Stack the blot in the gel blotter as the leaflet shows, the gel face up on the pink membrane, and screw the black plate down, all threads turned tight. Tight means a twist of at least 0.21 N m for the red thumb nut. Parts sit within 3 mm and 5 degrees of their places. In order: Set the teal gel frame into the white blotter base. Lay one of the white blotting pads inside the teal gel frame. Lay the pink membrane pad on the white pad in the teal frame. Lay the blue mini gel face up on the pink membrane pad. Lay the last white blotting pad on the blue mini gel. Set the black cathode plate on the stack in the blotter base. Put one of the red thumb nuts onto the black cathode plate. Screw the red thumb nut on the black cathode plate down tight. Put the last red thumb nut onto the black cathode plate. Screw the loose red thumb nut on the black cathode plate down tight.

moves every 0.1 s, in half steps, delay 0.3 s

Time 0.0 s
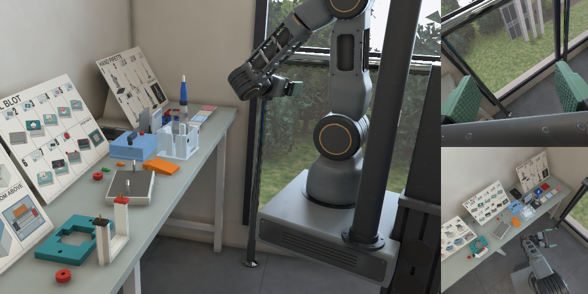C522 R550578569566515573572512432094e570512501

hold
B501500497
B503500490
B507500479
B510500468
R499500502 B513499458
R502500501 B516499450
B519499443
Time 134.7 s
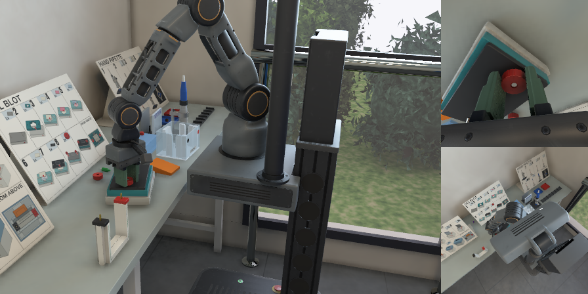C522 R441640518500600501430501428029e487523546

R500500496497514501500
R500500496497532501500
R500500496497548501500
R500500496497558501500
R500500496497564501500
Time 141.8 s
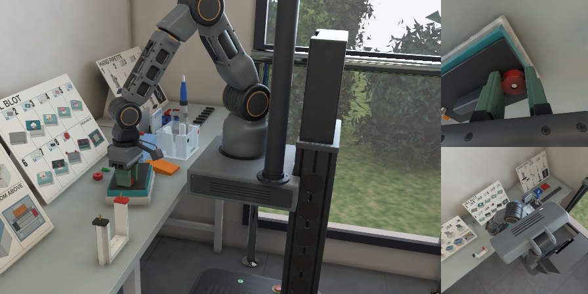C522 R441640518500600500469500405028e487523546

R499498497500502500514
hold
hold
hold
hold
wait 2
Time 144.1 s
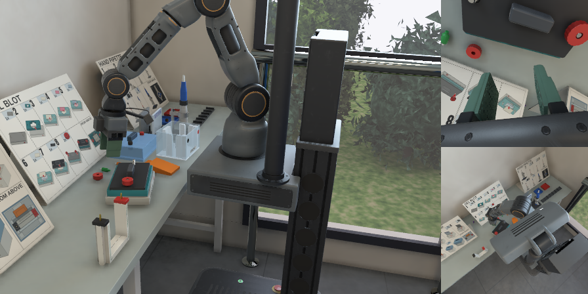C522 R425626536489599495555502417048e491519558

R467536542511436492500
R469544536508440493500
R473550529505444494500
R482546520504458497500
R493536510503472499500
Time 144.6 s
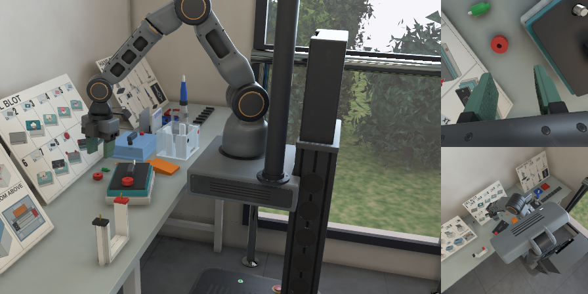C522 R415633548496600498593503463048e479525560

R499520502
R500506500500496500500
R500500500
hold
R500502500
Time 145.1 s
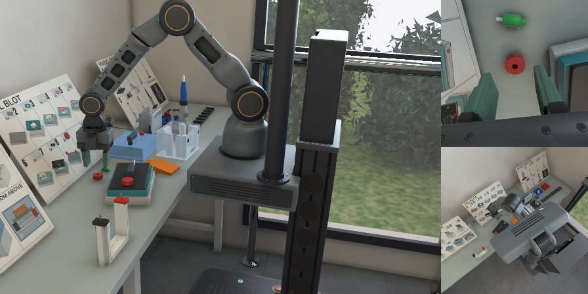C522 R411644552500600500600500497048e470532561

R502516501
R502530501
R502538501
R502538501500500500473
R500532500
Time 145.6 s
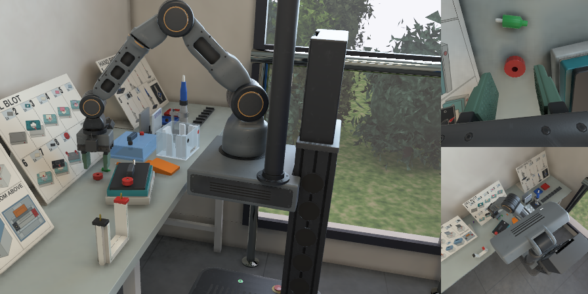C522 R411646552500600500600500497048e469533561

R500524500
R500512500
hold
hold
hold
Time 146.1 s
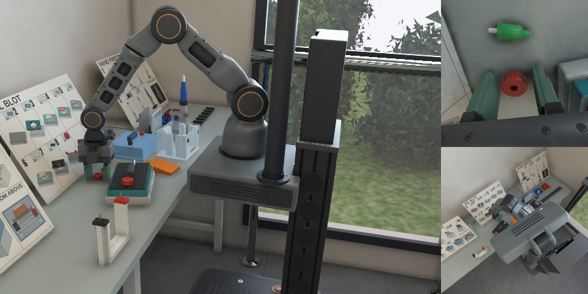C522 R412654553500600500600500497039e465537560

R500484500
R500466500500498500500
R505448498500488500490
R513434495500474500500
R531422490501456498500
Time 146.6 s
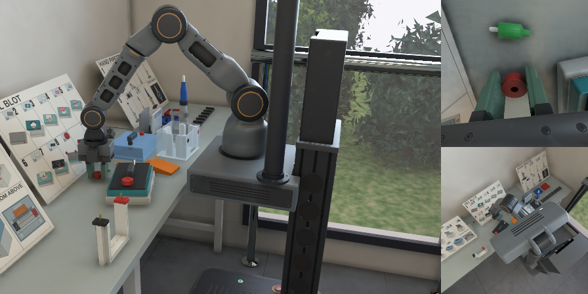C522 R411651552500600500600500498029e466536560

R548418487501442498500
R565432489501436498500
R579450489501434498500
R587480488500438500500
R586506488500448500500
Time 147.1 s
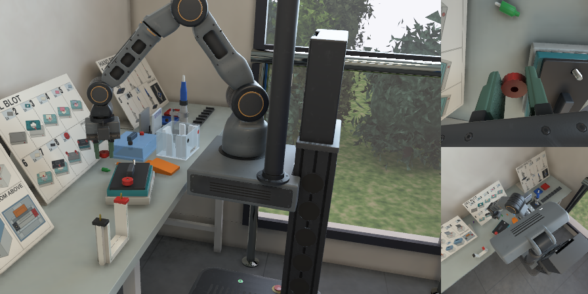C522 R419633550500600500594500534029e478525561

R562522492500464500500
R535526497500480500500
R514518498498490499500
hold
hold
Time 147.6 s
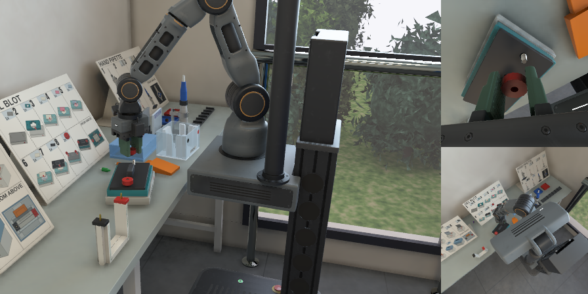C522 R439631548499600500569500572029e494517561

hold
R501500503
R499502506
R498504510
R497504512
R498504510
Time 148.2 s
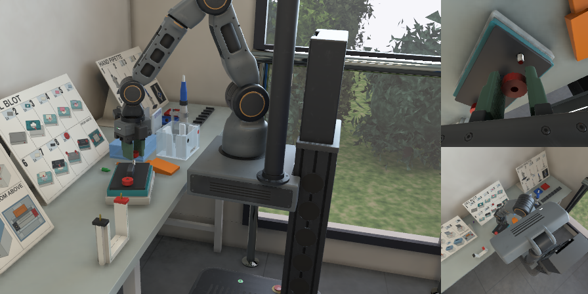C522 R440633548500600500567500574029e494517561

R499504511
R499504511
R498506508
R497510505501502498500
R498510504
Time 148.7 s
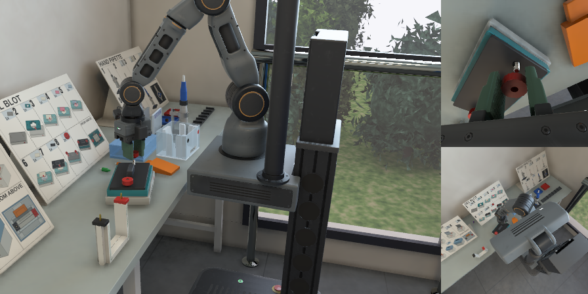C522 R439634551500600499567501574029e493518562

R499510502
R501512503
R500512500
R500510500
R500510500
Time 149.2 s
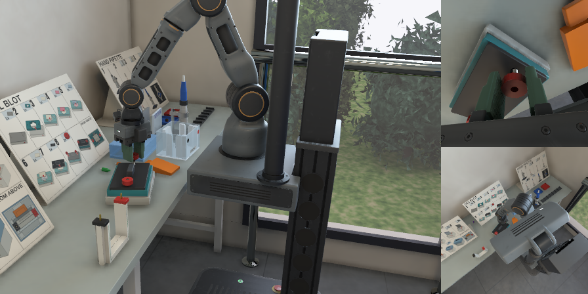C522 R439637552501600500568500574029e490519562

R500512500
R500512500
R500508500
R500500500
hold
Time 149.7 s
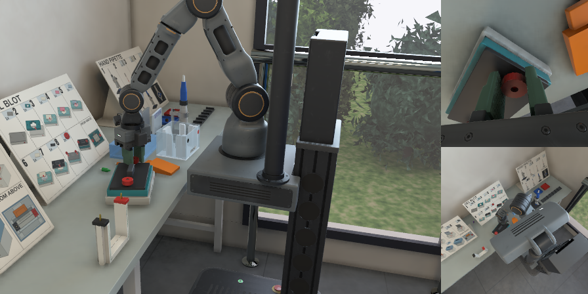C522 R439639552500600500568500574029e488520561

hold
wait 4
R500502500500504500500
R500502500500522500500
R500502500500544500500
R500502500500572500500
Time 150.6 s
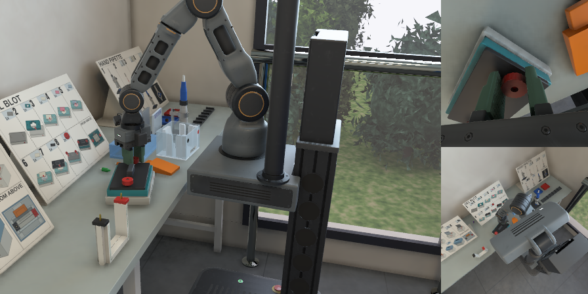C522 R439639552501600500568500574029e488520561

R500502500498594499500
R500502500498604499500
R500502500500606500500
R500502500500606500500
R500502500498604499500
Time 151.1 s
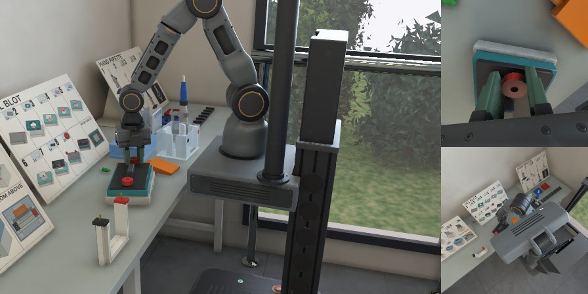C522 R439640552501600500595499531029e488520561

R500500500498606499500
R498500499500606500500
R498500499499606502500
R498500499497604501500
R498500499498606499500
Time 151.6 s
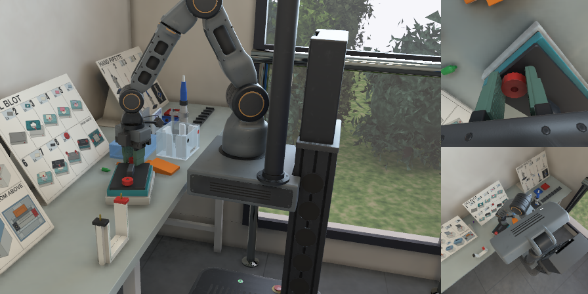C522 R439640552501600500579499439029e488520561

R498500499497604501500
R498500499497604501500
R497500501497604501500
R497500501497606501500
R497500501497606501500
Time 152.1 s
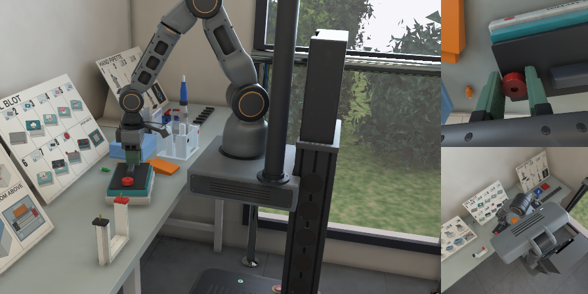C522 R439640552501600500483500401029e488520561

R499500502497606501500
R499500502499604502500
R499500502499606502500
R499500502499604502500
R499500502499604502500
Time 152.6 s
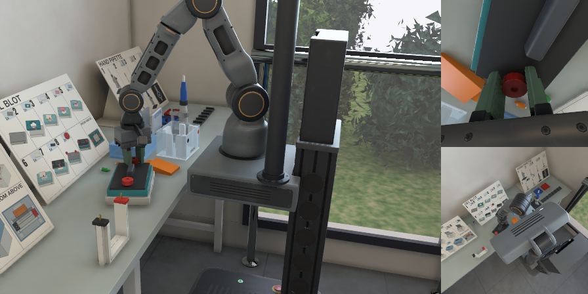C522 R439640552501600500413501451029e488520561

R499500502499604502500
R499500502499604502500
R499500502499600502510
R499500502500584500509
R500500500500560500500
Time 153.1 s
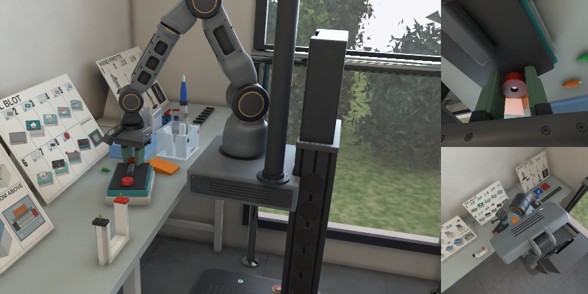C522 R439640552501600500411501545029e488520561

R500500500499532502500
R502500501499508502500
R500500500500480500500
R500500500500452500500
R500500500500422500500
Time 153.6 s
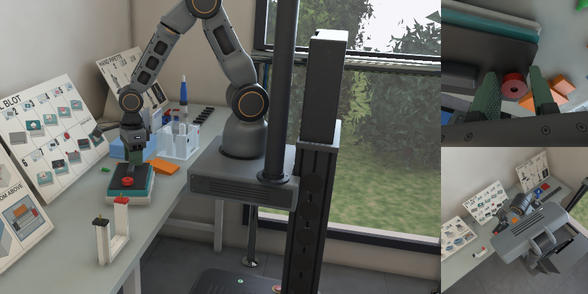C522 R439640552501600500457501590038e488520561

R500498500502402501500
R500500500502394501500
R500500500500392500500
R499500502500390500500
R499500502500390500500
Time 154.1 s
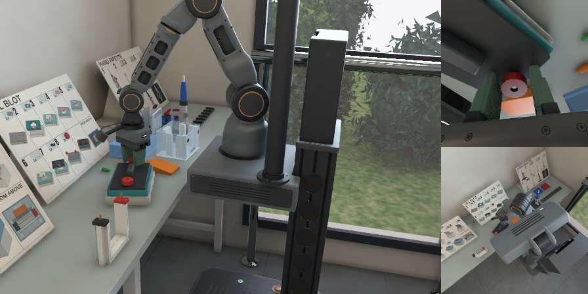C522 R439640552500600500412500547038e488520561

R500500500502392501500
R500500500502392501500
R500500500500390500500
R500500500501390498500
R500500500502392501500
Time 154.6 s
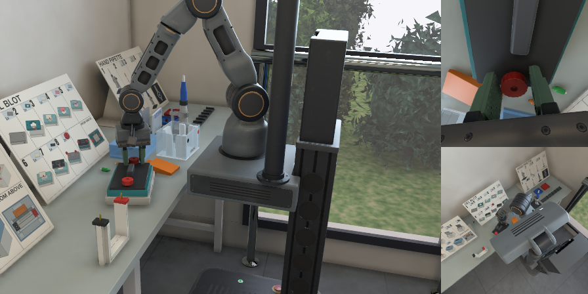C522 R439640552500600500409500458038e488520561

R500500500502390501500
R500500500500390500500
R500500500500390500500
R500500500500390500500
R500500500502390501500
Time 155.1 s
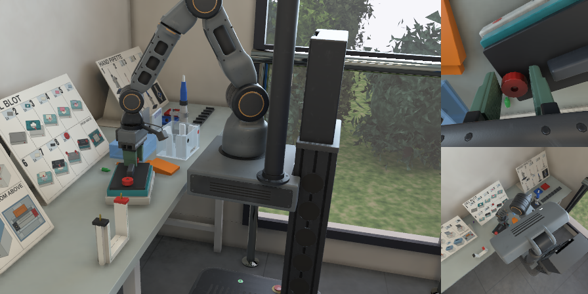C522 R439640552500600500488500401038e488520561

R500500500502392501500
R500500500502392501500
R500498500500390500500
R500500500500390500500
R500500500502390501500
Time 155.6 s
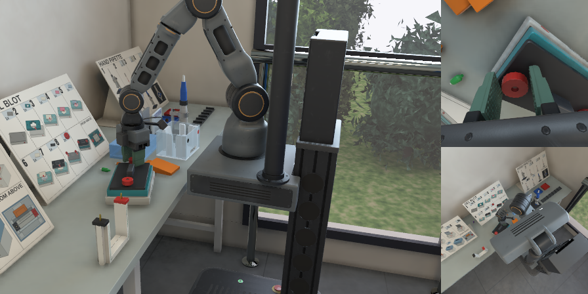C522 R439640552500600500579500439038e488520561

R502500501502390501500
R500500500500390500500
R500500500500392500500
R500500500502390501500
R500500500502392501483
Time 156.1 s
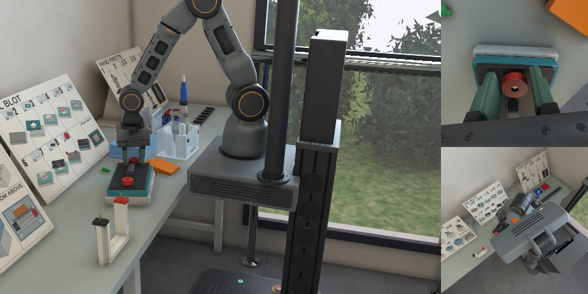C522 R439640552500600500593500537038e488520561

R500500500500412500500
R499500502500438500500
R499500502500468500500
R500500500500490500500
hold
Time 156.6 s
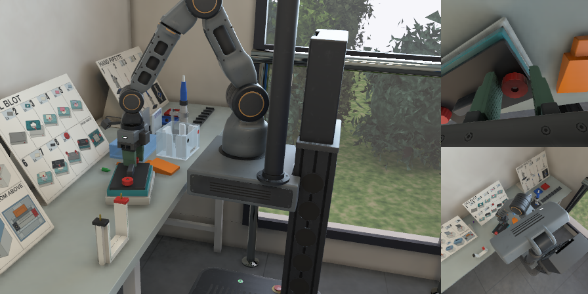C522 R439640552501600500523500597038e488520561

hold
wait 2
R500500500500522500500
R500500500500550500500
R500500500500578500500
R500500500500598500500
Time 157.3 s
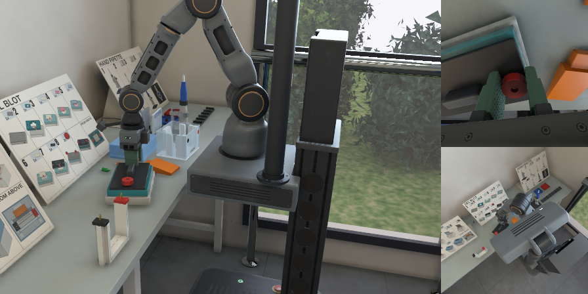C522 R439640552501600500509500600029e488520561

R500498500498608499500
R500498500498610499500
R500498500500608500500
R500498500500610500500
R500498500498610499500
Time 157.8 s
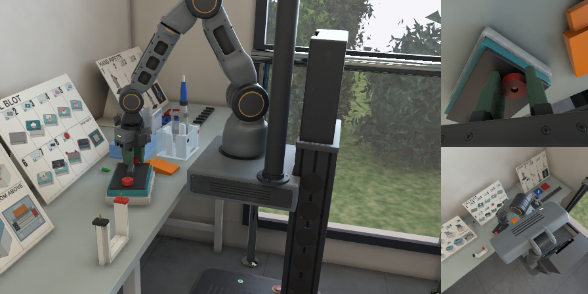C522 R439640552501600500574500567029e488520561

R500498500497610501500
R498498499499610502500
R498498499500610500500
R498498499498610499500
R498498499497610501500
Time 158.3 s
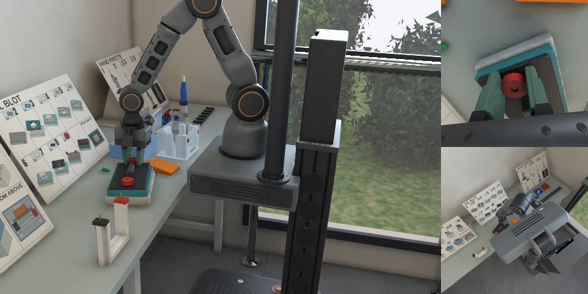C522 R439640552501600500592499462029e488520561

R498498499499610502500
R498498499498610499500
R498498499498610499500
R497498501499610502500
R497498501499610502500
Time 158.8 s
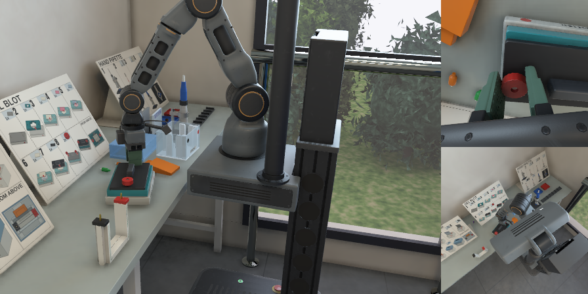C522 R439640552501600500515500401029e488520561

R497498501497610501500
R497498501497610501500
R497498501499610502500
R499498502499610502500
R499498502499608502500
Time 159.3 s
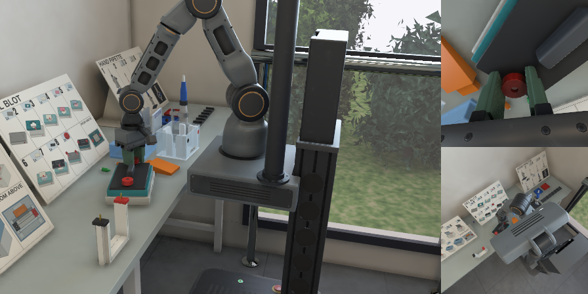C522 R439640552501600500430501429029e488520561

R499498502499610502500
R499498502499610502500
R499498502499610502500
R499498502500606500510
R499498502500586500509
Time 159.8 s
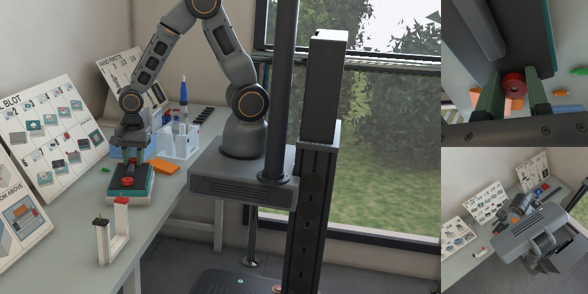C522 R439640552501600500406501533029e487520561

R499498502499564502500
R499498502499534502500
R502498501500508500500
R502498501500478500500
R500500500500452500500
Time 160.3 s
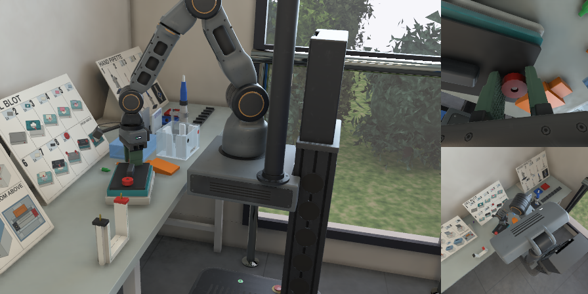C522 R439640552501600500454500589029e487520561

R500500500500424500500
R500500500500402500500
R500500500502394501500
R500500500502390501500
R500500500500390500500
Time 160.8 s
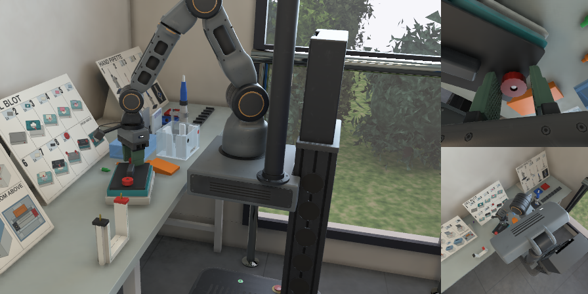C522 R439640552501600500430501572038e488520561

R500500500500392500500
R500500500502390501500
R500500500502390501500
R500500500500390500500
R500500500501390498500
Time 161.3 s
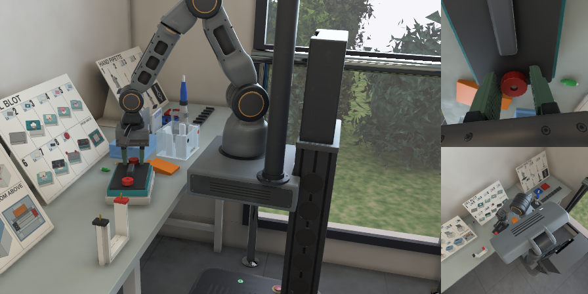C522 R439640552500600499402500479038e488520561

R500500500503390499500
R500500500502392501500
R500500500500392500500
R500498500500392500500
R500500500500392500500
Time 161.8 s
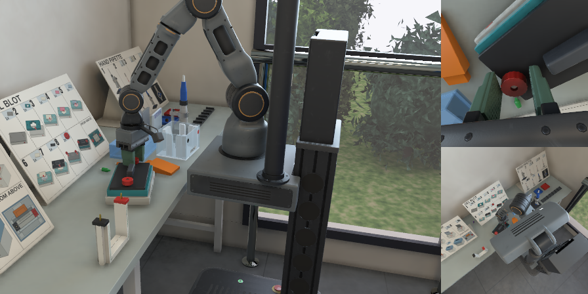C522 R439640552501600500469500405038e488520561

R502500501500390500500
R499500502502390501500
R500500500502390501500
R500500500500390500500
R500500500500390500500
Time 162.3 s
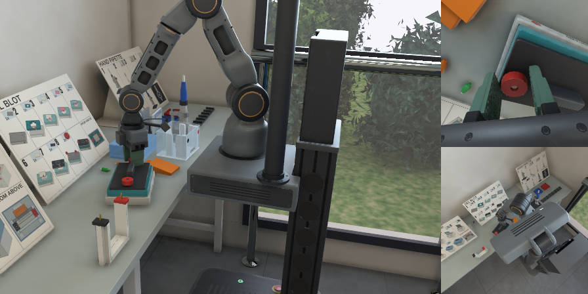C522 R439640552501600499564499424038e488520561

R500500500502390501500
R500500500502390501500
R500498500500390500500
R500498500500392500500
R500500500502392501500
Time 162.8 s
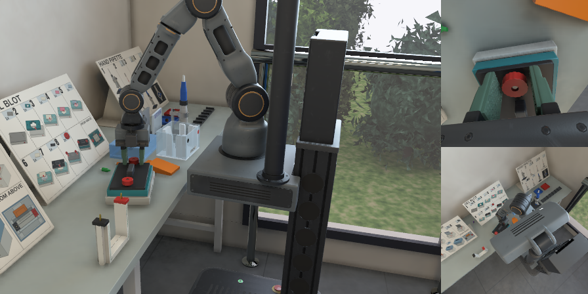C522 R439640552500600500599500516038e488520561

R500500500502394501483
R500500500500412500500
R500500500500438500500
R500500500500466500500
hold
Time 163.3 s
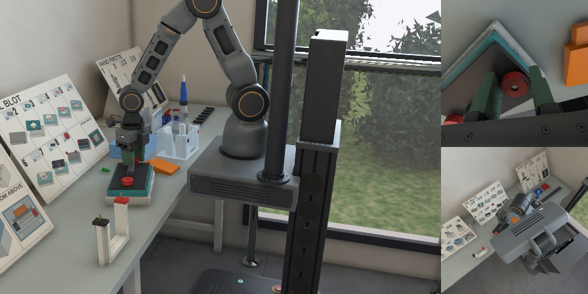C522 R439640552500600500538500592038e488520561

hold
R500500500
hold
hold
R500500500500500500490
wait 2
R500500500500524500500
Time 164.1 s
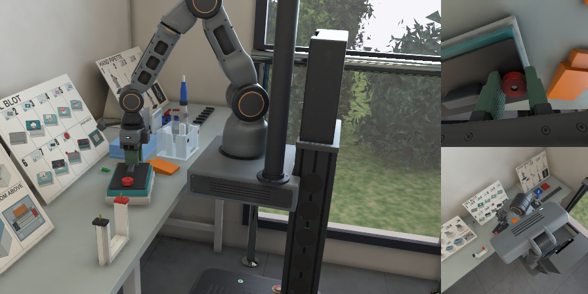C522 R439640552501600500510500600029e488520561

R500500500500550500500
R500500500500576500500
R500500500500598500500
R500500500498608499500
R500500500498610499500
R500500500498610499500
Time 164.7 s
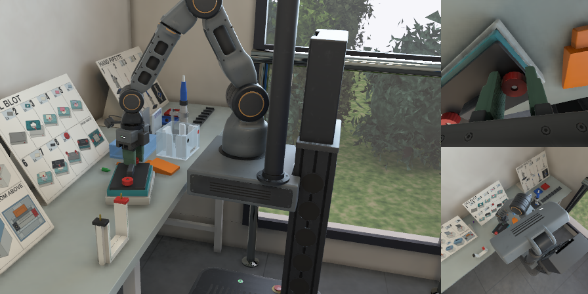C522 R439640552501600500551500586029e488520561

R500500500500608500500
R500500500500610500500
R500500500499610502500
R500500500497610501500
R500500500497610501500
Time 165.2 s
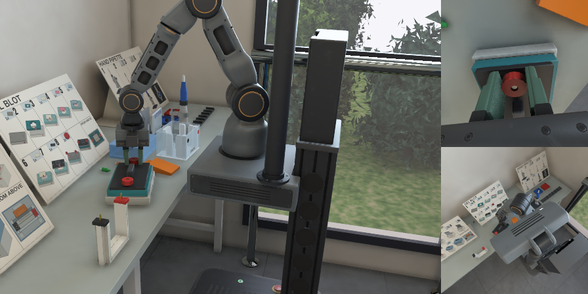C522 R439640552501600500600499502029e488520561

R500500500500610500500
R500500500500610500500
R500500500498610499500
R500498500498610499500
R500498500498608499500
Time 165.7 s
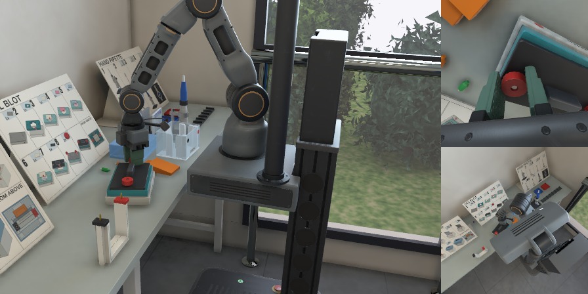C522 R439640552501600500553500415029e488520561

R500498500498610499500
R500498500497610501500
R499498502497610501500
R499498502497608501500
R499498502499610502500
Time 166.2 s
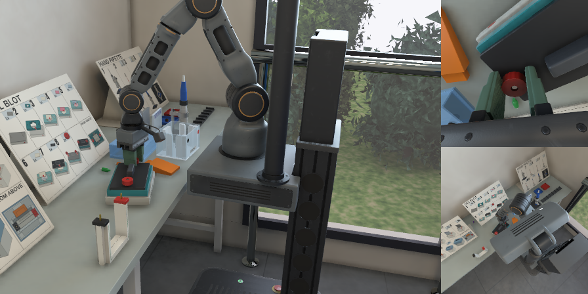C522 R439640552501600500454501411029e488520561

R499498502499610502500
R499498502499610502500
R499498502499610502500
R499498502499610502500
R500498500499608502500
